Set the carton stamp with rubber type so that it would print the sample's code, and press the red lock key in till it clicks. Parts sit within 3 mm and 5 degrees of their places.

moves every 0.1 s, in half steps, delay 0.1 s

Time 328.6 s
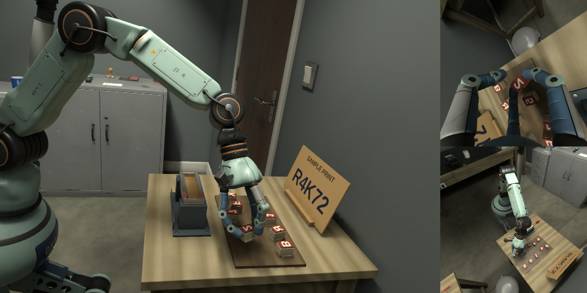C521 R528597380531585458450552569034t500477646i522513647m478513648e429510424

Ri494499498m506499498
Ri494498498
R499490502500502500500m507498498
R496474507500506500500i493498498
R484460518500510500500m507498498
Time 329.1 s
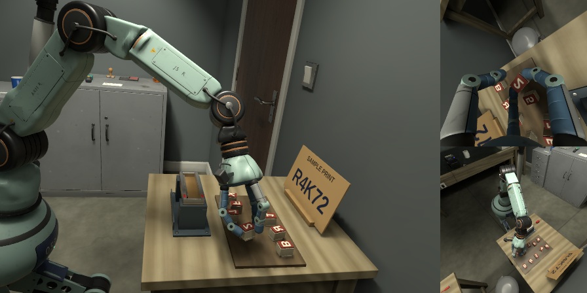C521 R527594381530585458451552570033t500477646i522512647m478512647e429509424

R471456533499514502500
R460456551499516502500i492498497m507499497
R450460563500516500500m508499497
R446466570500516500500
R443474575502516501500i492499497m508499497
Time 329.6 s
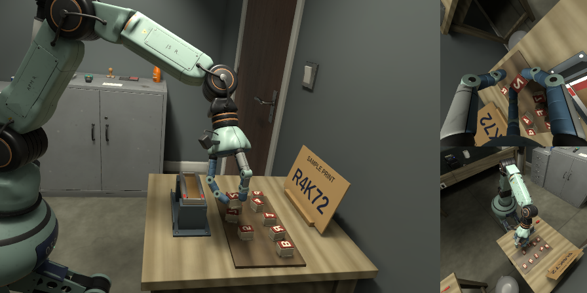C521 R516583395524585454461552576032t500477646i522511647m478512647e418502430

R440480576502514501500i491499497
R438484578499514502500m509499497
R438488576499516502500
R440492576502516501500
R446496570502516501500i490499497
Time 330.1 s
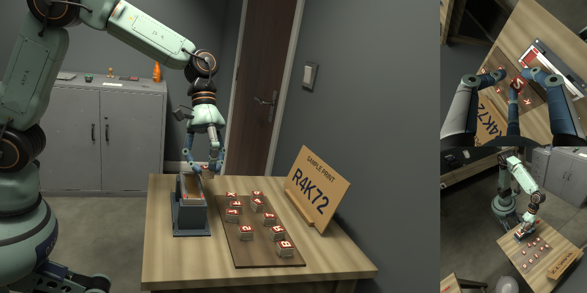C521 R499579416518585451473552581032t500477646i522511647m478512647e406498433

R453502561501516502500m510499497
R463508549501514502500
R475514534502512501500
R486514521502510501500i489500497
R493506508m511499497
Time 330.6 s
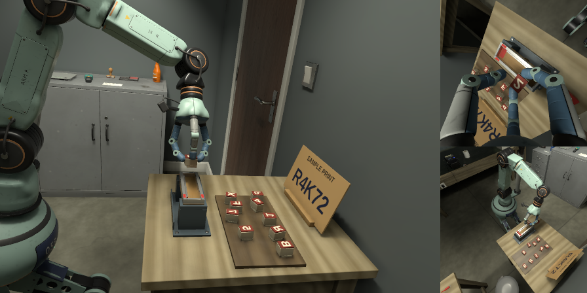C521 R490581428511585449483552584032t500477646i522512647m478512647e405497434

hold
R500500500i489499496m511498496
hold
R501508502m512498496
R500518508500498500500i488498496
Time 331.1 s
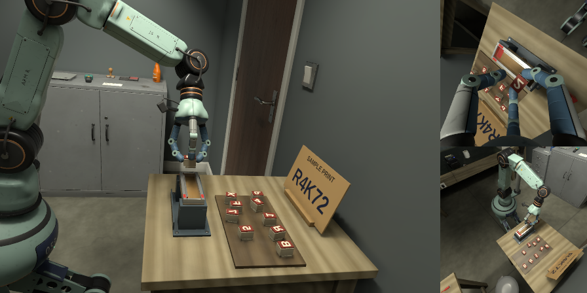C521 R489581428511586450483552584033t500477646i521512647m478512647e405497434

R502528509m512498496
R501530504500498500500
R499528502
R499518502m513498496
R502510501
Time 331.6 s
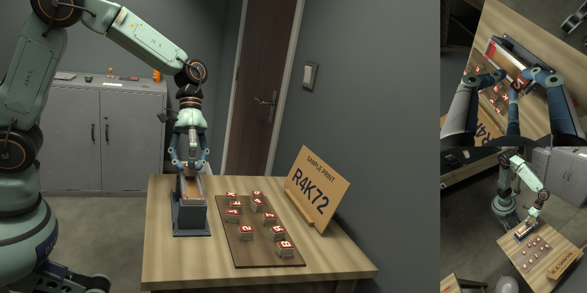C521 R489588430511586450482552584032t500477646i521512647m478512647e408498435

R504506501
R504506501i487497495m513498495
R501508502
R499508502m514498495
R499506504
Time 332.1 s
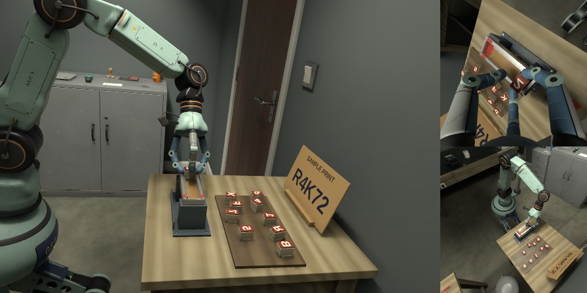C521 R490590430511586450482552584032t500477646i522512647m479512647e409499436

R499504504i486498495
R499504504
hold
Ri485498495m514498495
hold
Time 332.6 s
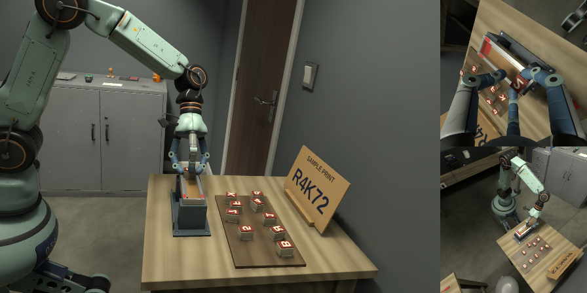C521 R490591431511586450482552584032t500477646i521511646m479511647e409499436

hold
Rt500489501i495505497m505504497
Rt500489500i497506497m503506496
R499500502i498507497m502506497
Ri499506498m501506498
Ri500505499m500505499
Ri502504500m499503500
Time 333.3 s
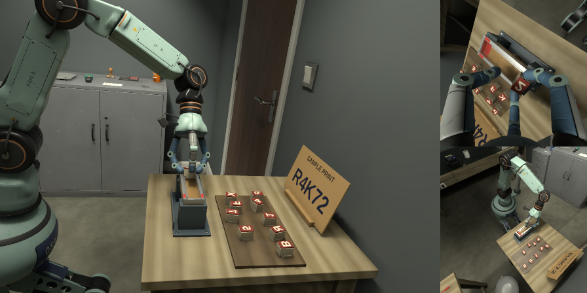C521 R490591431511586450482552584044t500466646i522517644m477517644e409499436

Ri503503501m498503501
Ri503503502m497502502
Ri504503502m496502502
Ri505503503m495502502
Ri506502503m495502502
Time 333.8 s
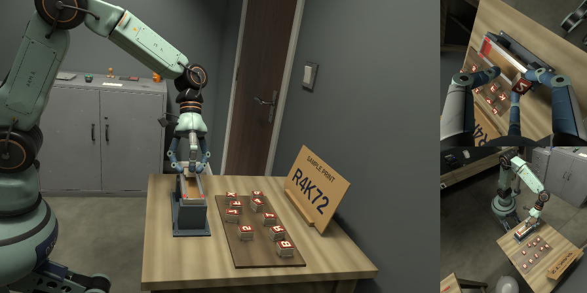C521 R490591431511586450482552584047t500466646i524518644m476518645e409499436

Ri507502503m494502502
Ri508502503m494502502
R501496498i508503503m494502503
R501480498i508503502m494502502
R503458497i506502501m498500501
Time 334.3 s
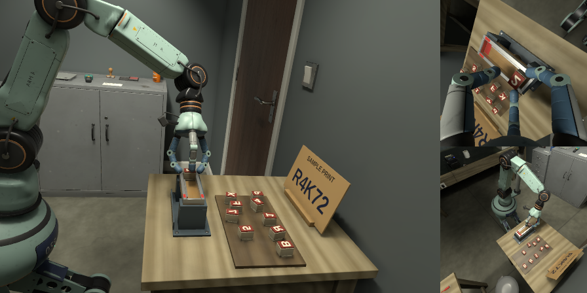C521 R490590431511586450482551584054t500466646i530518648m470519647e408498436

R507442496500502500500i499499499m501498499
R516434494500506500500t500501500i495497498m504497498
R533428489500510500500t500504499i491495497m508495497
R551438482500512500500t500501500i498499499m502499499
R571466473500514500500t500503499i496497499m505497499
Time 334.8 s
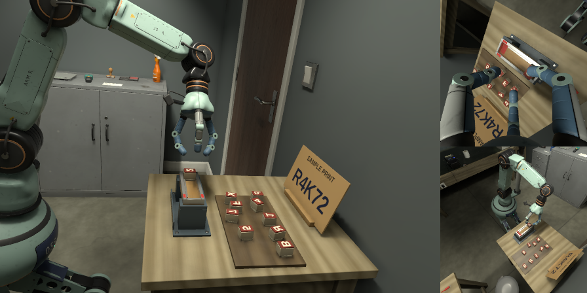C521 R495572429509586450486551585047t500468646i527516646m473515645e410499436

R580500469500516500500t500500501i500500501m500500501
R580534469500516500500t500503500i496498500m504498500
R569556472500514500500t500500501i500500501m500500501
R555568477500512500500i501501501m498501501
R541570481499510498500
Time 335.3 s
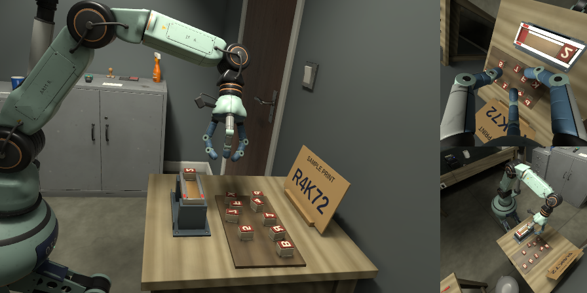C521 R515578421500586450498550586043t500470646i525515646m476514646e431511437

R527564487499508498500t500499500
R514554489
R507544492500502500500
R503530497
hold
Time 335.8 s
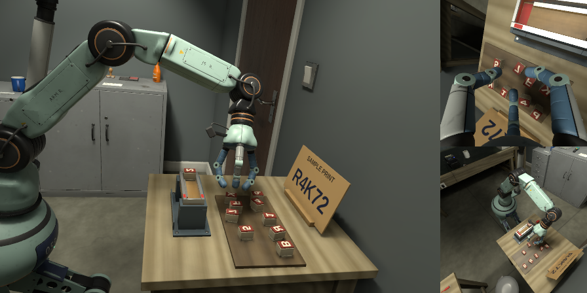C521 R520594418498586449503551586047t500468647i527516647m473516647e438517437

R500502500
hold
hold
R498512491
R499524481
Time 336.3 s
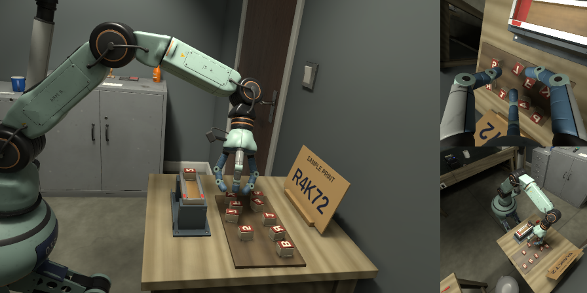C521 R520595418498586449503551586047t500468647i527516647m473516647e438517437

R500532477
R500538477500498500500
R501536482
R500532485
R499526489
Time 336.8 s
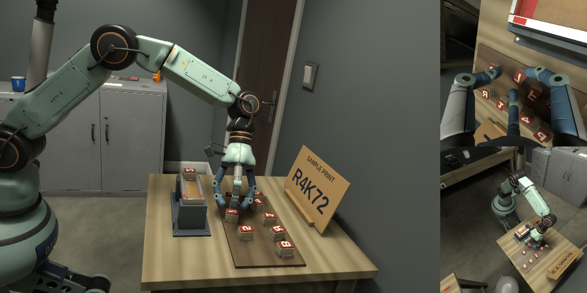C521 R520604412498586449502551586047t500468647i527516647m473516647e440519435

R500518492
hold
R501502498
hold
hold
Rt500505500i495497500m504497500
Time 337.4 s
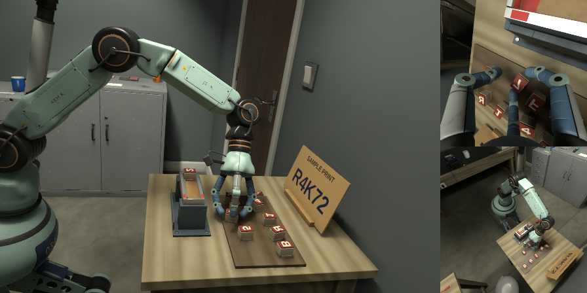C521 R520607410499586449502551586047t500468647i527516647m473516647e441519435

hold
Rt500505500i495497500m505497500
Ri499499500m502499500
Rt500503499i495497498m505498498
Rt500503499i494497498m506497498
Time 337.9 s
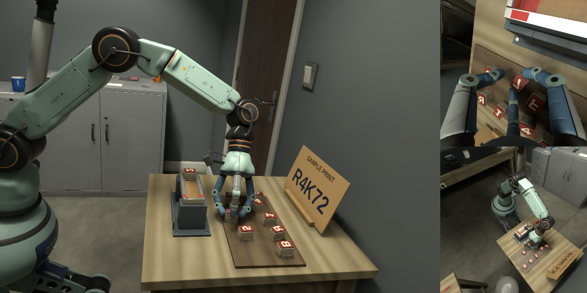C521 R520607410499586449502551586036t500474646i523513647m477513647e441519435

Rt500504499i493496498m507497498
Ri493497498
Rm506498498
hold
Ri494499498
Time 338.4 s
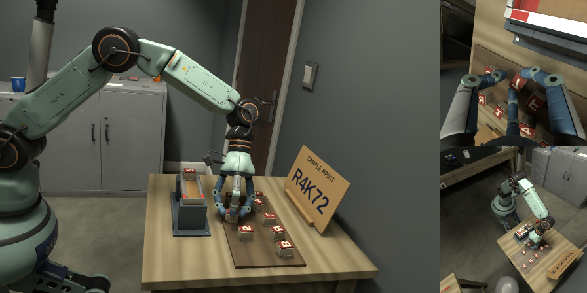C521 R520607410499586449502551586031t500478645i522510646m478511646e441519435

R500496500
R500490500
R499482502
R499474502
R500470500
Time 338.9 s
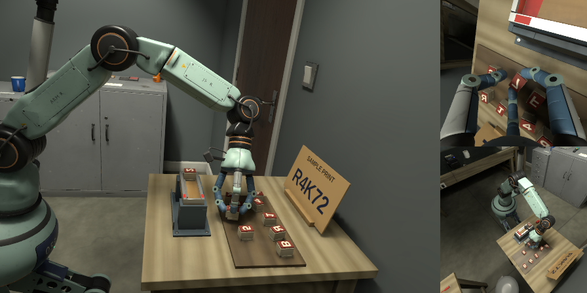C521 R520604411499586449502551586031t500478645i522510646m478510646e440518435

R501466498
R500470500
R498478499
R500488500
hold
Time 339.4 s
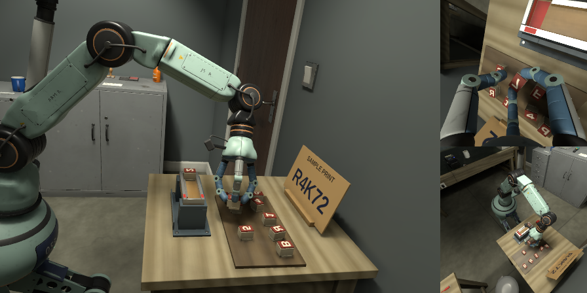C521 R520597410499586449502551586031t500478645i522510646m478510646e438517435

hold
hold
R496484501500498500500
R491466504500496500500
R478456510500494500500
R464454516500490500500
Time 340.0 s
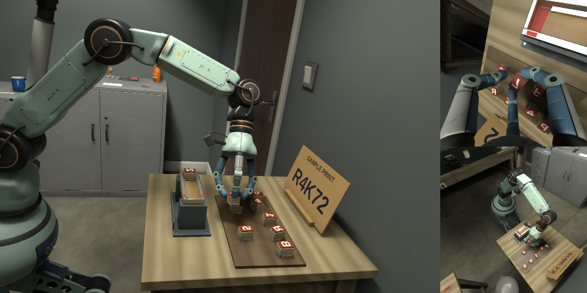C521 R519592411500586449500551586031t500478645i522510646m478510646e434513435

R445456523500488500500
R433460530500488500500
R426470532500488500500
R428480533502488501500
R435490529501488502500
